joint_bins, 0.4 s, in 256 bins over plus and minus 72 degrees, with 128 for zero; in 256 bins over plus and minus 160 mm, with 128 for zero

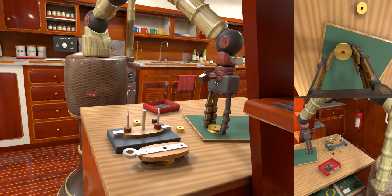R joints -41 56 21 51 -1 52 -67, 616 503 31, 1 -1 -100, -95 -31 0, 52. Torso joints 328. Base. Camera 1246 190 285, -96 10 -25, 9 99 6

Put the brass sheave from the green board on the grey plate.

128 125 128 130 128 129 128 81 128 128 128 128
